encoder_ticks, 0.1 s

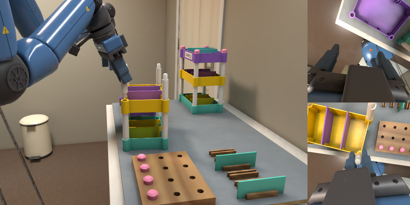R joints -44 -1 123 -17 -103 37, 403 4 245, 42 0 -91, 1 -100 0, 18. L joints 26 18 97 0 -115 -26, 487 412 217, 0 0 -100, 0 -100 0, 94. Torso joints 831. Base. Camera 138 -688 394, 44 85 -29, 89 -46 0
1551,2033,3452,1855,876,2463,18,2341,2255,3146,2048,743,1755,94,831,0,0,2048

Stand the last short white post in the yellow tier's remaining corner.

1552,2026,3443,1856,892,2466,0,2341,2254,3147,2048,743,1755,94,831,0,0,2048
